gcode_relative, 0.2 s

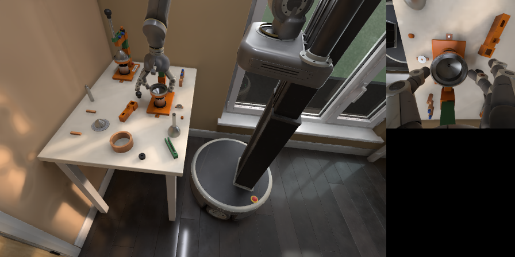R 504 104 887, 3 0 -100, 96 27 3, 88, tips 0 -60 176, 30 95 177, 0 51 178, -30 95 176. Base. Camera 113 766 1426, 18 -65 -74, -93 -35 8

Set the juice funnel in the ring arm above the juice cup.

G91 G1 X0.0 Y0.0 Z0.0 A0.0 B0.0 C0.0 S95.3
M100 (thumb) 0.0 -3.1 0.0
M100 (index) 0.0 8.6 -3.5
M100 (middle) 0.0 4.1 0.0
M100 (ring) 0.0 8.5 -4.0
